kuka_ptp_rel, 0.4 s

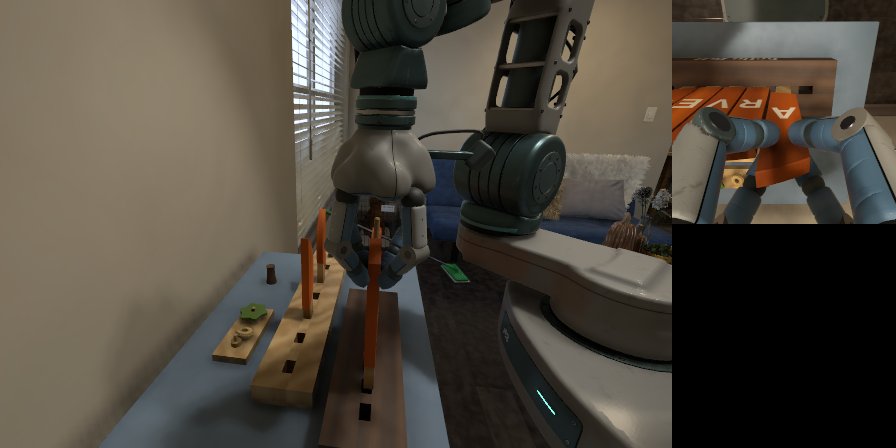R joints 48 -87 -15 131 0 64 -4, 360 28 227, 0 0 -100, 74 67 0, 18, tips 0 -18 156, 18 0 156, 0 19 156, -19 0 156. Torso joints 588. Base. Camera 374 371 405, 9 -94 -34, -100 -10 1

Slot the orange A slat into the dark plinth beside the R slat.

PTP_REL {A1 0.03, A2 -0.86, A3 -0.50, A4 1.51, A5 1.27, A6 -1.92, A7 -0.30}
GRIP(3.0)
